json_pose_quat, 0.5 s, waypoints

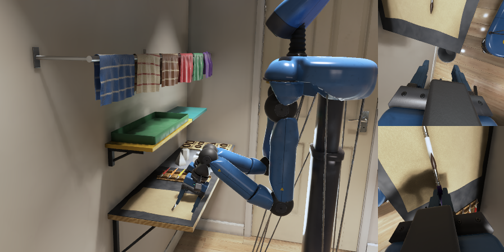R 494 -64 811, 50 -2 -86, 86 -2 50, 10. L 417 230 863, 37 0 -93, -93 0 -37, 59. Base. Camera 106 1441 1468, 24 -95 -22, -97 -25 2
{"right": {"position": [0.494, -0.064, 0.811], "rotation": [0.187, 0.691, 0.675, 0.181], "gripper": 0.010}, "left": {"position": [0.417, 0.230, 0.863], "rotation": [0.136, -0.694, 0.694, -0.134], "gripper": 0.059}, "base": [0.000, 0.000, 0.000]}

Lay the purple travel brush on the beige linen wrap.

{"right": {"position": [0.498, 0.009, 0.806], "rotation": [0.185, 0.690, 0.676, 0.181], "gripper": 0.007}}
